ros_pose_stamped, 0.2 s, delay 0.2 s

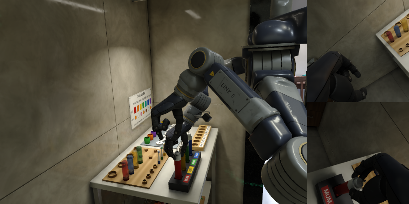R 374 67 134, -1 0 -100, 79 61 0, 19, tips 15 30 124, 24 64 125, 6 64 125, -10 42 56, -22 42 51. L 342 278 303, 0 0 -100, -100 1 0, 14, tips 15 -27 124, 15 -67 126, 6 -44 74, -10 -40 66, -21 -39 60. Base. Camera 154 843 545, 36 -90 -23, -93 -36 -6
right_pose: {position: {x: 0.3744, y: 0.0672, z: 0.1343}, orientation: {x: -0.443, y: -0.897, z: 0.001, w: 0.003}}
right_gripper: {position: 0.0190}
right_thumb: {thumb_x: 0.0149, thumb_y: 0.0298, thumb_z: 0.1238}
right_index: {index_x: 0.0241, index_y: 0.0636, index_z: 0.1255}
right_middle: {middle_x: 0.0058, middle_y: 0.0640, middle_z: 0.1249}
right_ring: {ring_x: -0.0104, ring_y: 0.0422, ring_z: 0.0561}
right_little: {little_x: -0.0220, little_y: 0.0421, little_z: 0.0509}
left_pose: {position: {x: 0.3417, y: 0.2780, z: 0.3034}, orientation: {x: -0.703, y: 0.711, z: 0.000, w: 0.001}}
left_gripper: {position: 0.0138}
left_thumb: {thumb_x: 0.0148, thumb_y: -0.0266, thumb_z: 0.1240}
left_index: {index_x: 0.0150, index_y: -0.0673, index_z: 0.1257}
left_middle: {middle_x: 0.0064, middle_y: -0.0435, middle_z: 0.0742}
left_ring: {ring_x: -0.0098, ring_y: -0.0404, ring_z: 0.0661}
left_little: {little_x: -0.0211, little_y: -0.0388, little_z: 0.0598}
base: {forward: 0.0000, left: 0.0000, turn_left: 0.000}

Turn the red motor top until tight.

right_pose: {position: {x: 0.3749, y: 0.0677, z: 0.1339}, orientation: {x: -0.724, y: -0.690, z: 0.001, w: -0.002}}
right_gripper: {position: 0.0032}
right_thumb: {thumb_x: 0.0195, thumb_y: 0.0557, thumb_z: 0.1142}
right_index: {index_x: 0.0217, index_y: 0.0502, index_z: 0.1210}
right_middle: {middle_x: 0.0058, middle_y: 0.0503, middle_z: 0.1195}
right_ring: {ring_x: -0.0106, ring_y: 0.0424, ring_z: 0.0560}
right_little: {little_x: -0.0215, little_y: 0.0421, little_z: 0.0507}
left_pose: {position: {x: 0.3420, y: 0.2786, z: 0.3030}, orientation: {x: -0.703, y: 0.711, z: 0.000, w: 0.001}}
left_thumb: {thumb_x: 0.0149, thumb_y: -0.0258, thumb_z: 0.1240}
left_index: {index_x: 0.0149, index_y: -0.0670, index_z: 0.1256}
left_middle: {middle_x: 0.0062, middle_y: -0.0436, middle_z: 0.0742}
left_ring: {ring_x: -0.0099, ring_y: -0.0405, ring_z: 0.0661}
left_little: {little_x: -0.0209, little_y: -0.0387, little_z: 0.0598}
base: {forward: 0.0001, left: 0.0000, turn_left: 0.000}
